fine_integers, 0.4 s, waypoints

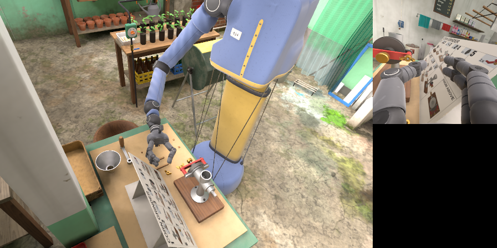R 789 41 1056, 57 82 1, 80 -56 18, 37, tips 0 -30 176, 15 30 177, -15 30 178. Base. Camera 1257 466 1964, -57 -39 -72, -64 76 9
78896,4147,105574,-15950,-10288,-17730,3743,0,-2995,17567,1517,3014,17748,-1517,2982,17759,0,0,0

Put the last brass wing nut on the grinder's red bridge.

78134,2421,103430,-13976,-16889,-18015,3294,0,-2876,17682,1517,2764,17812,-1517,2712,17837,3,3,7
